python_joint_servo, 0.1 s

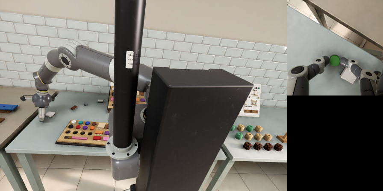R joints -55 77 -15 52 18 54 1, 541 595 42, 0 22 -98, 96 26 6, 24, tips 0 -26 176, 30 117 163, 0 22 178, -30 113 167. Torso joints 881. Base. Camera -347 206 689, 84 -27 -48, -24 -96 11
arm.servo_j([-0.958, 1.338, -0.268, 0.911, 0.316, 0.936, 0.020])
arm.gripper.move(0.024)
arm.move_thumb(0.000, -0.026, 0.176)
arm.move_index(0.030, 0.117, 0.163)
arm.move_middle(0.000, 0.022, 0.178)
arm.move_ring(-0.030, 0.113, 0.167)
torso.move(0.881)
base.move(0.000, 0.000, 0.000)

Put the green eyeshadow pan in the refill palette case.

arm.servo_j([-0.971, 1.192, -0.260, 1.160, 0.378, 0.836, -0.035])
arm.gripper.move(0.009)
arm.move_thumb(0.000, -0.023, 0.175)
arm.move_index(0.030, 0.112, 0.167)
arm.move_middle(0.000, 0.018, 0.177)
arm.move_ring(-0.030, 0.117, 0.163)
torso.move(0.879)
